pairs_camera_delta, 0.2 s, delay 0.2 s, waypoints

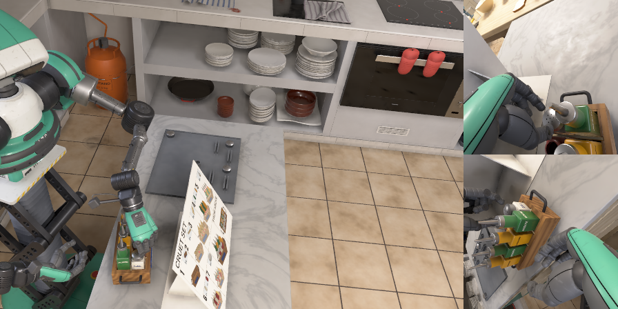R -454 280 1286, 30 -55 78, 56 76 33, 30, tips 15 24 125, 21 70 125, 4 69 125, -12 70 122, -28 72 109. L -280 285 1314, -10 74 66, -54 -60 59, 13, tips 15 -28 125, 15 -66 126, 6 -44 74, -10 -40 66, -22 -39 60. Base. Camera 1232, 9 -75 -66

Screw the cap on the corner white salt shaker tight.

R: position x=+0 y=+1 z=+0 rotation rx=-0.5 ry=-0.5 rz=+0.0 grip=+1 thumb thumb_x=+0 thumb_y=+0 thumb_z=+0 middle middle_x=+0 middle_y=+0 middle_z=+0 ring ring_x=+0 ring_y=+0 ring_z=+0 little little_x=+0 little_y=-1 little_z=+0 | L: position x=-1 y=+9 z=+7 rotation rx=+0.7 ry=-4.3 rz=-4.5 grip=-1 thumb thumb_x=+0 thumb_y=-1 thumb_z=+0 index index_x=+0 index_y=+1 index_z=+0 middle middle_x=+0 middle_y=+0 middle_z=+1 ring ring_x=+0 ring_y=+0 ring_z=+0 little little_x=+1 little_y=+1 little_z=-1 | base forward=+0 left=+0 turn_left=+0.0
